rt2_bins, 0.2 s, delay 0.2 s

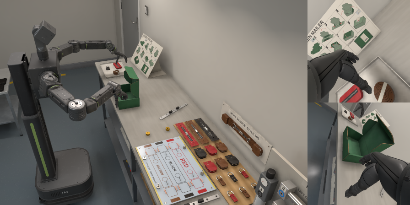R 490 -206 949, 0 0 -100, 56 83 0, 81, tips 13 -10 103, 18 89 104, 4 90 105, -11 90 102, -24 88 86. L 631 479 925, 0 -1 -100, -100 -4 0, 81, tips 12 8 104, 18 -86 105, 3 -86 105, -11 -86 102, -23 -85 87. Base. Camera 275 -1713 1947, 24 80 -55, 96 -29 1

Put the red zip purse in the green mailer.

0 128 128 128 128 128 128 0 128 128 128 128 128 128 128 128 128 128 128 128 128 128 128 129 128 128 128 128 128 0 128 128 128 128 128 128 128 128 128 128 128 128 128 128 128 128 128 128
